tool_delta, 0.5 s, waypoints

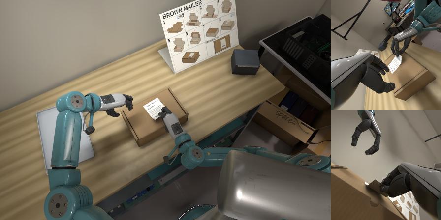R -25 801 431, -39 58 72, -21 -82 54, 0, tips 15 42 123, 21 49 125, 5 53 125. L -174 738 415, 11 98 16, -84 18 -51, 36, tips 15 -21 124, 21 -72 126, 4 -73 125. Base. Camera 913, -1 87 49, 100 1 0

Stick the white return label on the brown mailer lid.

R501519498500500500500t507533481i496470482m500491495 L500500500500500500501t500501500i500500500m500500501 B500500500
